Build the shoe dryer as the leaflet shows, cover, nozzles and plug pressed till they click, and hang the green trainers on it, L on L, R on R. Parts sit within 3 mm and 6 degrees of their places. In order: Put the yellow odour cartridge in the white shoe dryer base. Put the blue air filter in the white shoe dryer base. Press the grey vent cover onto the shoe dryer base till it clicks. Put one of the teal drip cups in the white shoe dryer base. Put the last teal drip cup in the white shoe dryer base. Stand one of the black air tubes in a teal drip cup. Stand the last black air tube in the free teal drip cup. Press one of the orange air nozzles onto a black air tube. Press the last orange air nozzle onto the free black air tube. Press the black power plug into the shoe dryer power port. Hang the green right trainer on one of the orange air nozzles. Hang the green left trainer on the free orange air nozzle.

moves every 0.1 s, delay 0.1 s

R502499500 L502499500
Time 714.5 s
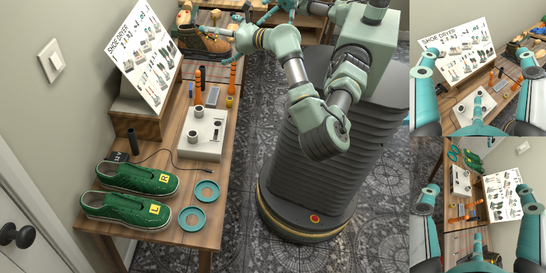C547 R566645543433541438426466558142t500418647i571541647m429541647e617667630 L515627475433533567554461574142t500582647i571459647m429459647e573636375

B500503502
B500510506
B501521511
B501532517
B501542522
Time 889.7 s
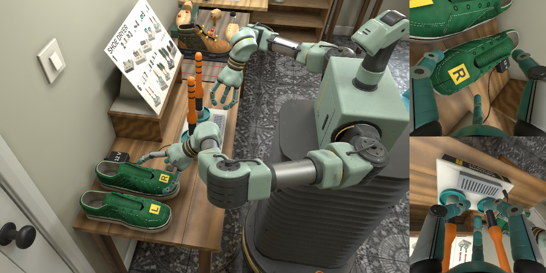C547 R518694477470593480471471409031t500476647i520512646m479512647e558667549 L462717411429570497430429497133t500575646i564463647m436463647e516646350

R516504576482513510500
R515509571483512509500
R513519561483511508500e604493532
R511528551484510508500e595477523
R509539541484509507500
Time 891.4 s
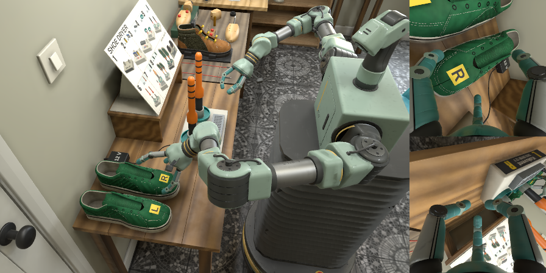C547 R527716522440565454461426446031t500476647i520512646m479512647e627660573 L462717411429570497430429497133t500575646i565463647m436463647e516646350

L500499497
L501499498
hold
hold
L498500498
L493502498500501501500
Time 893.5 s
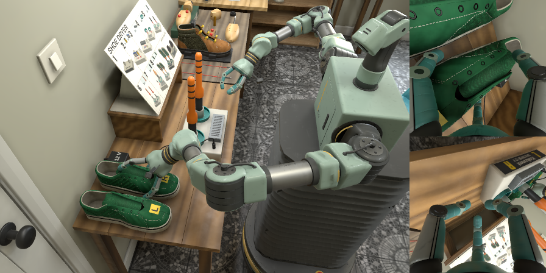C547 R527716522440565454461426446031t500476647i520512646m479512647e627660573 L445724410428569498431428498133t500575646i565463647m436463647e515653352

L500499500t500489500i493504500m507504500
Lt500486500i490506500m510506500
Lt500488500i490506500m510506500
Lt500494500i501499500m510506500
Lt500497500m510506500
L501499500t500497500m510506500
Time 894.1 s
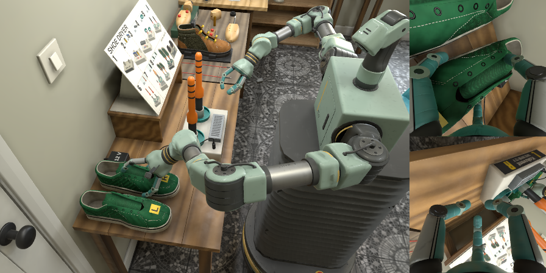C547 R527716522440565454461426446031t500476647i520512646m479512647e627660573 L445724410428569498431428498109t500560647i559466647m448470647e515654353

Lt500495500m499499500
Lt500493500
Lt500492500
Lt500492500m499500500
L501500499t500493500
R501499499
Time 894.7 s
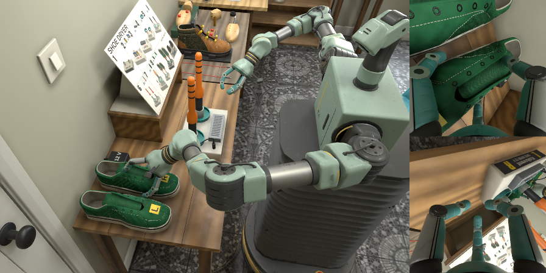C547 R527716522440565454461426446031t500476647i520512646m479512647e627660573 L445723410428569498431428498108t500555647i561465647m448470647e514654353

L501500499500500500500t500494500
Lt500499500i491505501m509505500
hold
Lt500499500
Lt500495500m508504500
Lt500494500i492503501m509504500
Lt500493500i491504501m511505500
Lt500492500i490505501m512505500
Lt500491500i488506501m513506500
Lt500490500i487506502m514507500
L501500499i486507501m515508499
Lt500489499i485507501m516509499
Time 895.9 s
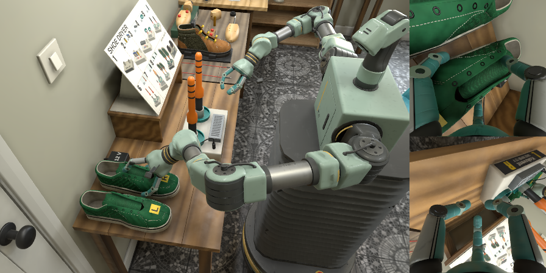C547 R527716522440565454461426446031t500476647i520512646m479512647e627660573 L445724410428569498431427498102t500555647i557469647m450473647e514654353

Lt500488499i484508501m518509499
Lt500487499i483508501m519510499
Lt500486499i481509501m520510498
Lt500485499i480510501m521511498
L501497499t500484499i479510501m523512498
L501491499t500483498i478511500m524512497
L501477499t500482498i477511500m525513497
L502456500498503500500i475512499m527514496
L505437501494508500500i473511499m530515495
L510426503487517501500i470511498m533514494
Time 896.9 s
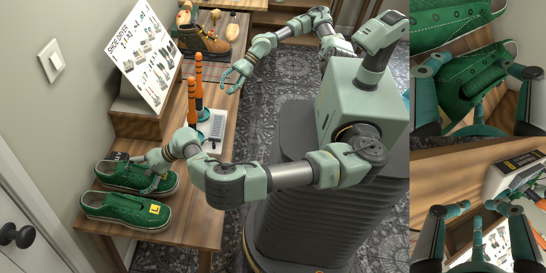C547 R527716522440565454461426446031t500476647i520512646m479512647e627660573 L445719410428569498431428498092t500544646i555473648m450475647e515650352

L514422504482524501500i467511497m535513493e514442491
L517422505478529502500t500493499i466511496m537512492e518440491
L517422505477530502500t500492499i464510496m538512492e522440491
L518423504477531502500i463510496m540512491e524445491
L518423504477531503500t500491498i462511495m542512490e526449492
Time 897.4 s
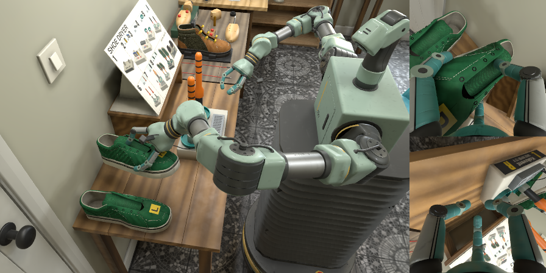C547 R527716522440565454461426446031t500476647i520512646m479512647e627660573 L449692412426568504437429531089t500541646i555473648m450477647e521628348

L518423504477530504500t500491498i460511494e527452493
L518423505476530505500m542511490e528455496
L517423505476530506500t500492499m541509491e529458497
L517423505476530507500t500493499e529461498
L517424505476530508500t500494499i459511494m541508491e529465498
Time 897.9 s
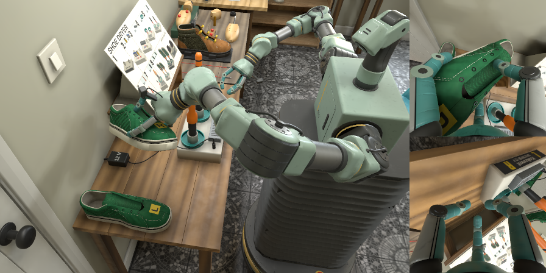C547 R527716522440565454461426446031t500476647i520512646m479512647e627660573 L456658414426566514467447578088t500540646i554472648m450477647e532607344

L518423505476529509500m542508491
L518424505476529510500t500495499
L518424505476529510500i458511494
L518425506476530510500m543507491
L520430510476530510500t500496499i458511493
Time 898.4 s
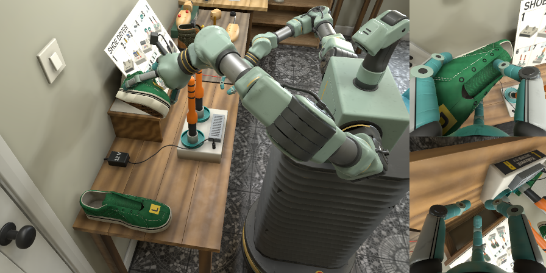C547 R527716522440565454461426446031t500476647i520512646m479512647e627660573 L463628417426563523509475596088t500540646i554472648m450476647e544594343

L524440517476529510500t500497499
L530454527476529512500i457511493m543506491
L536469538477528513500t499497500i457510493
L541482548477528514500t499498500i458509493m544505490
L544491554477528515500
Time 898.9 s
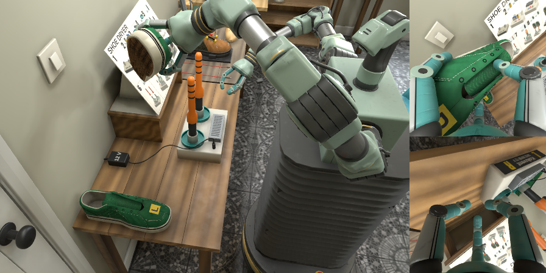C547 R527716522440565454461426446031t500476647i520512646m479512647e627660573 L472607424428562532545507589089t500541646i554472648m450476647e551586347

L546496558477527516500t499499500i458508494
L547498559477527517500t499499500m545504490e511484532
L547498559477526517500t499499500e512483535
L547499559477526518500t499500500i459507494m545503490e512484538
L545498559477526518500t499500500e511487540
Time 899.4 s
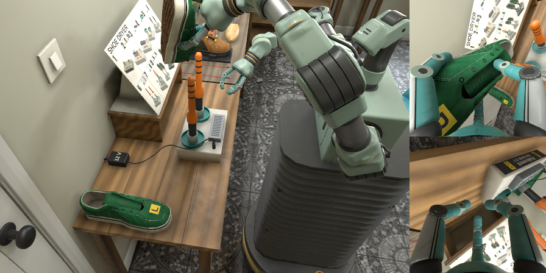C547 R527716522440565454461426446031t500476647i520512646m479512647e626660573 L491604449429557541569548554089t500541646i554472648m450476647e555580358

L541499559478525519500t499500500i459506494e510490543
L531499560478525519500t499499500e506494547
L512499562478524520500t499499500i460506494e497500551
L497502557480522518500t499499500e490506550
L490509542486516514500t499499500
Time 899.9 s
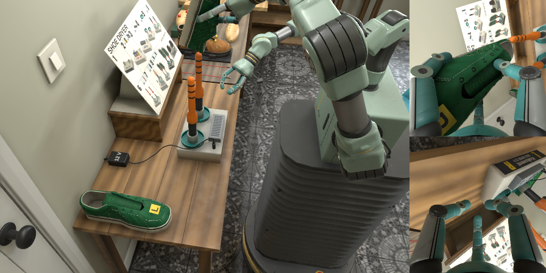C547 R528716522440565454461426446031t500476647i520512646m479512647e626660573 L506604474430553549564576509089t500542646i554471648m450476647e560576376

L492513524492510509500t499500500
L497511509t499500500m544504490
L501506501t499500500i459507494
L502502498t499500500
Lt499500500
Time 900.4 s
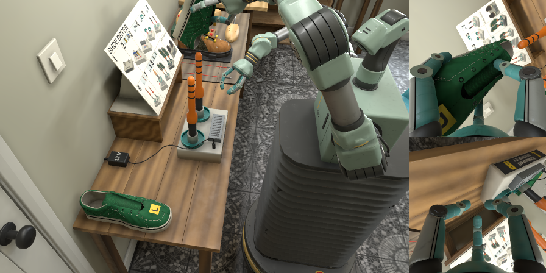C547 R527716522440565454461426446031t500476647i520512646m479512647e626660573 L503608486431550552553584489090t500541646i554471648m450475647e557578385

Lt499500500
Lt499500500
Lt499500500
Lt499500500
Lt499500501
Lt499500501
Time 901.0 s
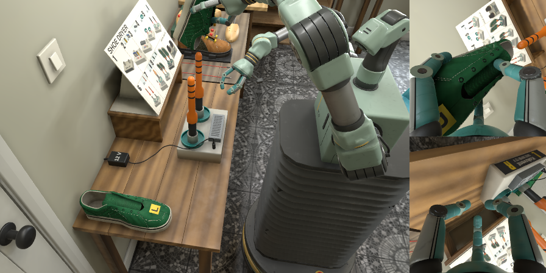C547 R527716522440565454461426446031t500476647i520512646m479512647e626660573 L503609486431550552553584489090t500542646i554471648m450475647e556578385

Lt499500500
Lt499500500
Lt499500500
Lt499500500
Lt499500500
Lt499500500
Lt499500500
Lt499500500
Lt499500500
L501504497500501503500t499500501
L499511496500502506500t499500501
L499521496499501507500t499500500
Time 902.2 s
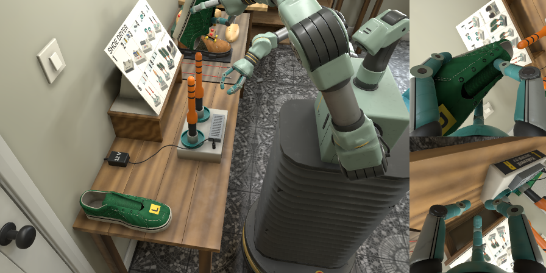C547 R527716522440565454461426446031t500476647i520512646m479512647e626660573 L503609486431550553552585489090t500542646i554471648m450475647e556578385

L500528497499498504500t499500500i459507495
L502533500499496502500t499500500
L503535501500495500500t499500500
L502535501500494499500t499500500
L501536500500494498500t499500500
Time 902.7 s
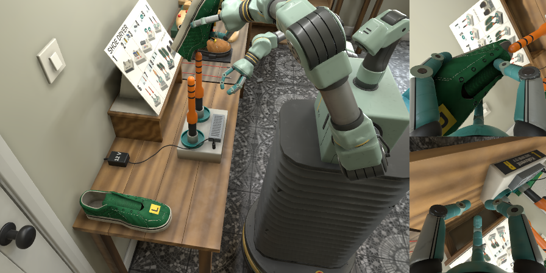C547 R527716522440565454461426446031t500476647i520512646m479512647e626660573 L503622486427547550549587490090t500542646i555471648m450475647e556579387

L499536500499493496500t499500500
L498537501498493495500t499500500
L497538502498493494500t499500500
L496539502498493494500t499500500
L496541502498493494500t499500500
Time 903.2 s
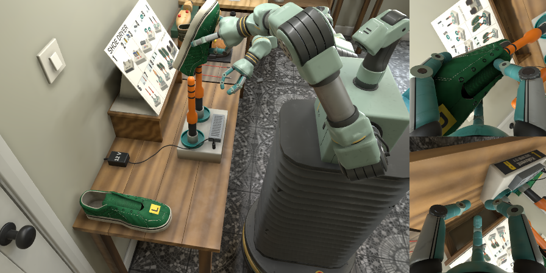C547 R527716522440565454461426446031t500476647i520512646m479512647e626660573 L502636487426552543555584493090t500542646i554471648m450475647e553582395

L497542501499493495500t499500500
L499541501499493496500t499500500
L500538500500493498500t499500500
L501532500500495499500t500488497i465518496m537517492
L501525499500496499500
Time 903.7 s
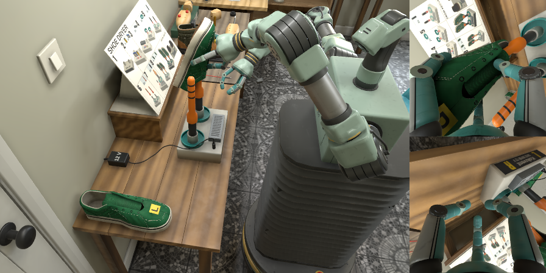C547 R527716522440565454461426446031t500476647i520512646m479512647e626660573 L500654488426558534561579497090t500542646i555471648m450475647e549588404

L502518499500497499500m537516491
L502513499i464515495m538513491
L501509499500498499500i465513495m538511491
L501505498m539510491
L501502498500499500500
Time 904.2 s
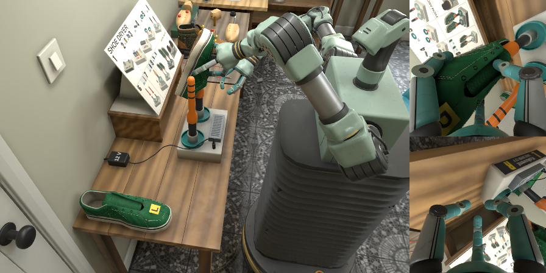C547 R527716522440565454461426446031t500476647i520512646m479512647e626660573 L500663488425559531562579499087t500540646i554474648m450480647e548592409

hold
Lm539510491
Lm539509491
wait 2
L501499499t500494499i479508499m525506497
Lt500499500i496501500m504501500
Lt500501500i501499500m499500500
Lt500503500i502499500m498499500
Lt500504500i503498501m498498500
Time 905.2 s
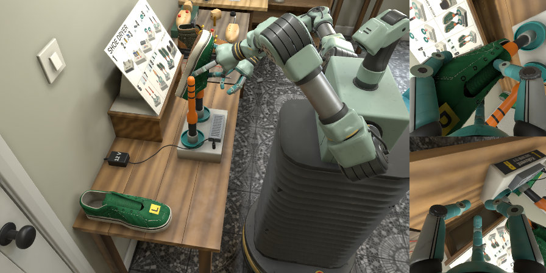C547 R527716522440565454461426446031t500476647i520512646m479512647e626660573 L500664488425559530562578500090t500541646i556473648m447479647e547592409

Lt500509500i505496500m496495500
Lt500523501i512489500m490488500
Lt500530501i512489499m484485500
Lt500523501m487487500
Lt500513500i503496499m494494499
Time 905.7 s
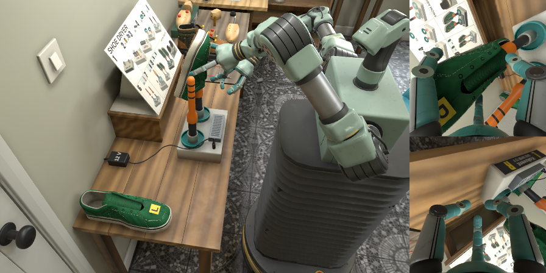C547 R527716522440565454461426446031t500476647i520512646m479512647e626660573 L500664488425559530562579500133t500569647i569462648m434465648e547592410

Lt500506499m501498499
hold
hold
Li499501499
Li497502499
hold
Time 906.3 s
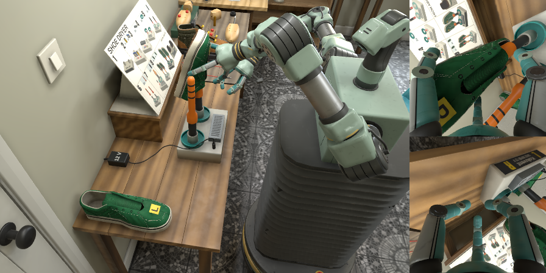C547 R527716522440565454461426446031t500476647i520512646m479512647e626660573 L500664488425559530562579500142t500578646i570460647m433461646e547592410

L501499499
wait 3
L502499498
hold
hold
L501499499
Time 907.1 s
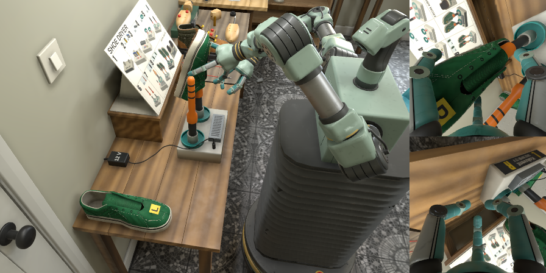C547 R527716522440565454461426446031t500476647i520512646m479512647e626660573 L500664488425559530562579500140t500578646i568461646m433461646e548592410

hold
L501500499
L502499498
L505498497
L512495495
L523490491
L536484485501499500500
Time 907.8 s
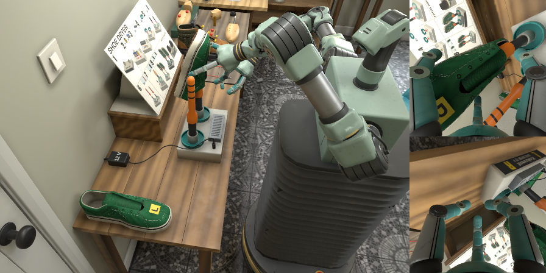C547 R527716522440565454461426446031t500476647i520512646m479512647e626660573 L501664487425559530562579500140t500578646i568461646m433461646e548592410

L550476478502498499500
L559469471505495498500
L561462465511490495500
L557456460517484493500e534469462
L552453456521480490500
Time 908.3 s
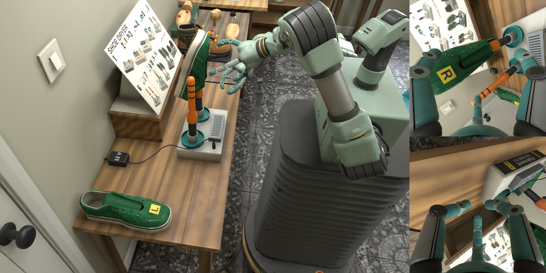C547 R528716522440565454461426446031t500476647i520512646m479512647e626660573 L520655479425559530563577507140t500578646i568461646m433461646e558581402

L545453453524478489500e518481450
L533458450525477489500e506489446
L516466445525476489500e497496443
L496477440525475490500
L485485444523478491500
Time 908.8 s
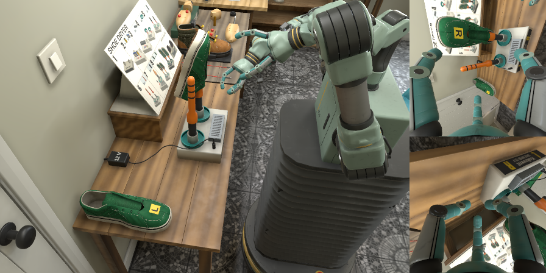C547 R528716522440565454461426446031t500476647i520512646m479512647e626660573 L536637460425561527565559548140t500578646i568461646m433461646e565573381

L486493461515485494500
hold
hold
hold
hold
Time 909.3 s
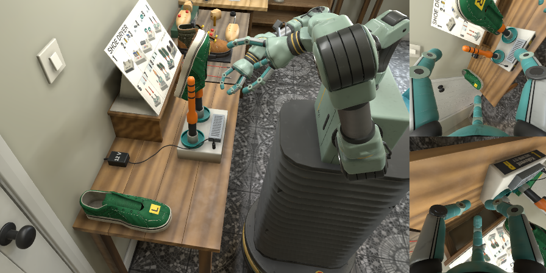C547 R527716522440565454461426446031t500476647i520512646m479512647e626660573 L532634445425562525558541570140t500578646i568461646m433461646e562575366

L485498476508492498500
L470498454516485495500
L458499435523478492500
L455500429525476491500
L455499429526475492500
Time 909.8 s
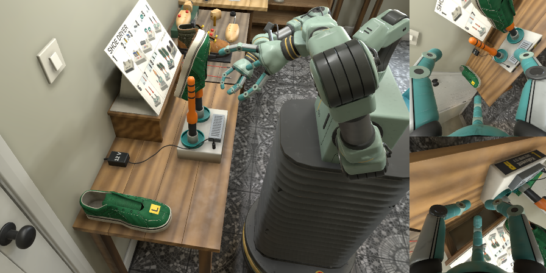C547 R528716522440565454461426446031t500476647i520512646m479512647e626660573 L526634438425562523552532579140t500578646i568461646m433461646e558579354

L456499431525475492500
R502499500 L456498431525476492500
L455500431525476492500
L454505434525475492500e503544448
L455512440525475492500e501542459
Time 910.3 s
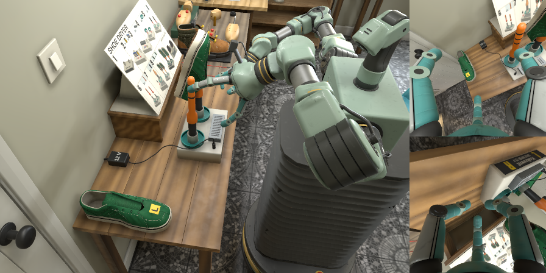C547 R528716522440565454461426446031t500476647i520512646m479512647e626660573 L505634407426564520519491598140t500578646i568461646m433461646e555596325

L455524451525475492500e495540470
L456537462525475493500
L456551473524474493500
L457561481524474494500
L457566486524474494500
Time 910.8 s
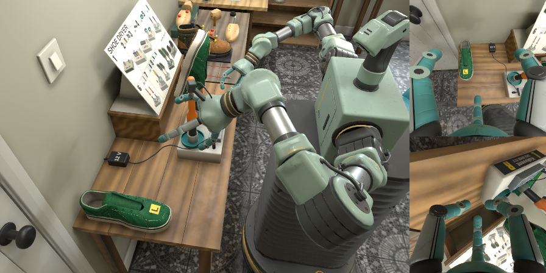C547 R528716522440565454461426446031t500476647i520512646m479512647e626660573 L486645388427567518482457589140t500578646i568461646m433461646e552613312

L458568488525474495500
L458568488525474495500
L458568488525474495500e475543505
L458568488524474495500e476541508
L458568489524474495500
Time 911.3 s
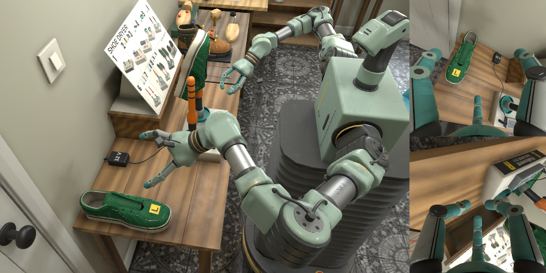C547 R527716522440565454461426446031t500476647i520512646m479512647e627660573 L467673383428568514450435557140t500578646i568461646m433461646e541631312

L458568489523475495500
L460566490521477496500
L468556493516484497500
L478544497509491499500
L488527499504496500500
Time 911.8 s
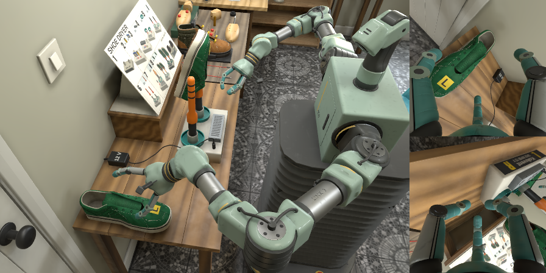C547 R527716522440566454461426446031t500476647i520512646m479512647e627660573 L450700380429570511432429515140t500578646i568461646m433461646e533649317

L494514500
L498505500
L499501500
hold
hold
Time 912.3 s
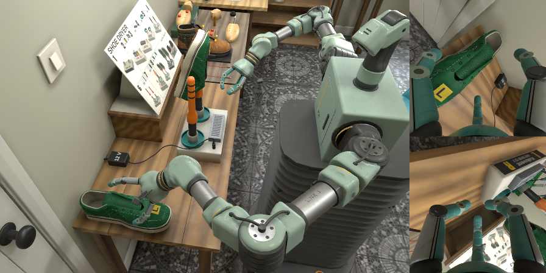C547 R528716522440565454461426446031t500476647i520512646m479512647e627660573 L447708380429570511431428510140t500578646i568461646m433461646e531654319

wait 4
L501499500
hold
hold
L500503500t500497501i496502501m503502501
L498507500t500490503i487507504m512507504
L496514500t500497501i495502501m504503501
L494518501500501500500t500491502i488507503m512507503e495509506
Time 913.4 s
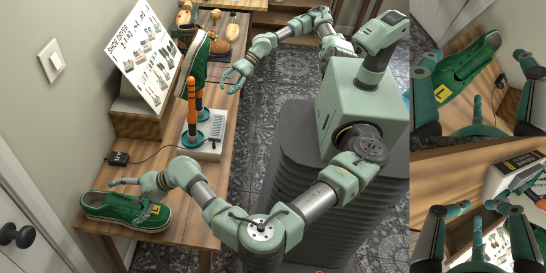C547 R527716522440565454461426446031t500476647i520512646m479512647e627660573 L446709380429570511431428510136t500577647i566462647m434462647e531654319

L492522501t500502499i502499499m498499499e494511508
L491524501t500495501i493504501m507504501e494512508
L491523501t500505498i508495497m493496497e493514510
L492522500e494514509
L494516500e495510508
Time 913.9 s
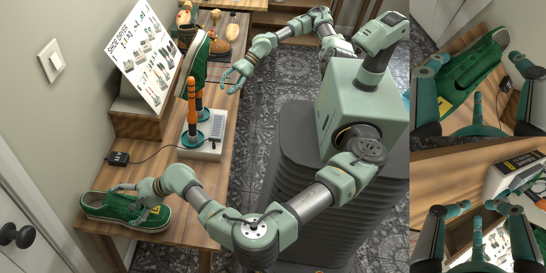C547 R527716522440565454461426446031t500476647i520512646m479512647e627660573 L443717381429570511431428511117t500570648i556468649m443467649e529659322

L496511500
L498507500m498499500
L498504500m499499500
hold
L500501500
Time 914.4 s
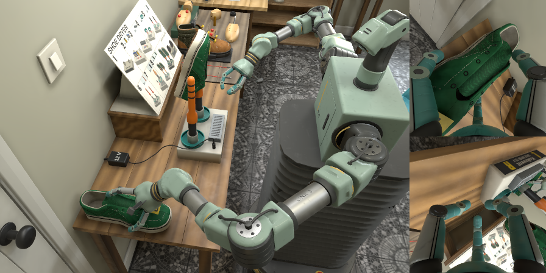C547 R527716522440565454461426446031t500476647i520512646m479512647e627660573 L441723381429570511431428511133t500575646i564463646m435463647e528662324

hold
hold
hold
L501499499501500501500t500495500i496503500m504502500
L501498498t500487500i489506500m510506500
Li489506500m510506500
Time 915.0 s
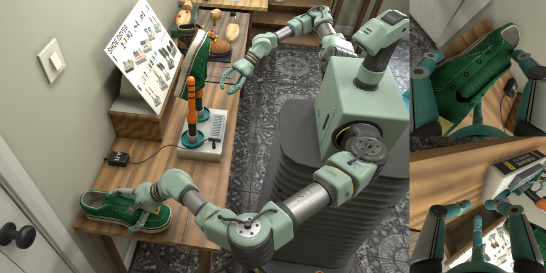C547 R527716522440565454461426446031t500476647i520512646m479512647e627660573 L440724381429570511431428511131t500574647i563463646m436463647e527662324

L500498498t500492500i489506500m510506500
Lt500495500i501500500m510506500
Lt500494500m510506500
Lt500492500m499499500
Lt500490500
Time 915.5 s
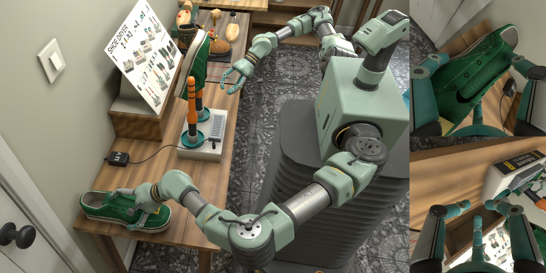C547 R528716522440565454461426446031t500476647i520512646m479512647e627660573 L440724381429569512432428511110t500564646i556467646m448470647e528662324

Lt500489500
Lt500489500
L502501499
hold
Li499500500
Lt500491500
hold
Lt500498500i492505501m507504500
Lt500486500i477513500m522513499
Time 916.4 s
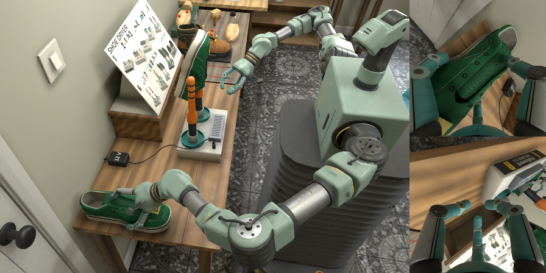C547 R528716522440565454461426446031t500476647i520512646m479512647e627660573 L440723381428568512432427510107t500557646i557467646m447469647e528662324

Lt500475497i464521496m534520494
Lt500471497i462521495m536520493
Li463519494
hold
hold
